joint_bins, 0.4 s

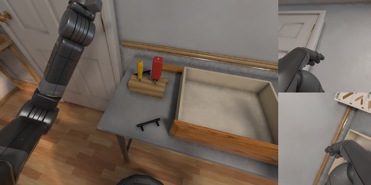R joints -11 31 83 137 93 -81 96, 268 -435 386, 74 66 11, 65 -67 -35, 96, tips 15 -12 123, 21 106 124, 4 106 125, -13 107 122, -28 104 102. L joints 55 24 -27 108 -24 -27 97, 585 115 547, 79 -60 13, -20 -46 -87, 96, tips 15 12 123, 21 -106 124, 4 -106 125, -13 -107 122, -28 -104 102. Torso joints 297. Base. Head 5 48. Camera 87 5 583, 64 6 -77, 9 -100 0

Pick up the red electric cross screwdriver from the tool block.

128 128 128 128 128 128 128 255 128 128 128 128 128 128 128 128 128 128 128 128 128 128 128 158 149 74 107 35 191 154 255 128 128 128 128 128 128 128 128 128 128 128 128 128 128 128 128 128 128 128 128 128
